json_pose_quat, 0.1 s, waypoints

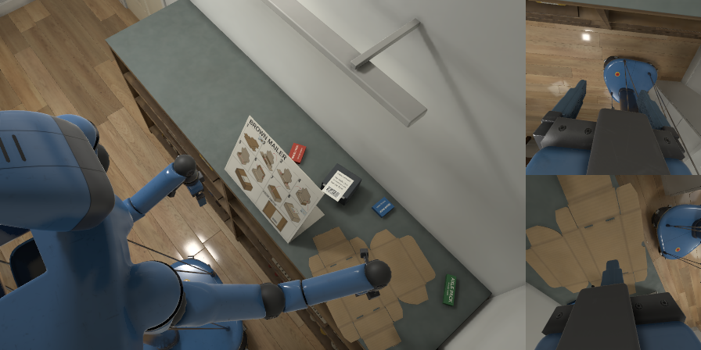R 603 -415 165, 0 0 -100, -96 26 0, 0. L 318 225 112, 0 0 -100, 0 -100 0, 94. Base. Camera 198 -487 1574, 23 39 -89, 84 -54 -2
{"right": {"position": [0.603, -0.415, 0.165], "rotation": [0.000, 0.607, -0.795, -0.002], "gripper": 0.000}, "left": {"position": [0.318, 0.225, 0.112], "rotation": [0.000, 1.000, 0.001, 0.001], "gripper": 0.094}, "base": [0.000, 0.000, 0.000]}

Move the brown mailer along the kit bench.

{"right": {"position": [0.604, -0.414, 0.165], "rotation": [0.001, 0.609, -0.793, -0.001]}, "left": {"position": [0.318, 0.226, 0.112]}, "base": [-0.002, -0.024, 0.096]}
